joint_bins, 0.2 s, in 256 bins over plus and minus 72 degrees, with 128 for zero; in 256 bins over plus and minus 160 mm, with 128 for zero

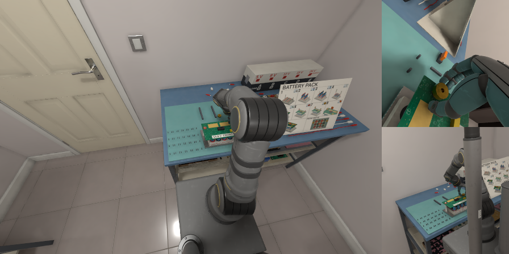R joints 10 15 -1 113 -44 60 115, 414 -172 100, 0 0 -100, -17 -99 0, 32, tips 13 18 104, 18 62 105, 3 62 105. Torso joints 487. Base. Camera 13 145 652, 60 -11 -80, -18 -98 0

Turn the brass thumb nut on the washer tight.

128 128 128 128 128 128 128 77 128 128 128 128 127 128 128 127 128 128 128 128 128
